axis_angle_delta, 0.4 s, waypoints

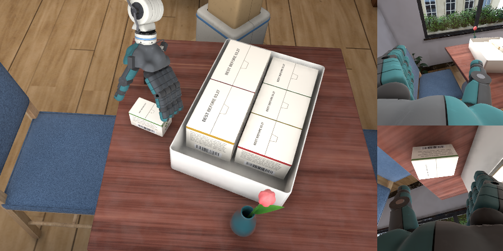R 289 -714 139, 32 -36 -88, 91 38 17, 156, tips 0 -96 180, 43 94 183, 14 94 183, -14 94 183, -43 94 183. L 685 200 286, 55 -83 -10, -83 -55 -8, 156, tips 0 97 180, 43 -93 183, 14 -93 183, -14 -93 183, -43 -93 183. Camera 843 -1042 952, -41 38 -83, 66 75 1

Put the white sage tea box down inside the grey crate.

right position: 0.0 0.1 -0.4; rotation: -0.74 -0.39 0.55 0.2; gripper: 15.6; thumb: 0.0 0.2 0.0; index: 0.0 -0.2 0.0; middle: 0.0 -0.2 0.0; ring: 0.0 -0.2 0.0; little: 0.0 -0.2 0.0
left position: 0.0 0.0 0.0; rotation: -0.82 -0.57 0.06 0.1
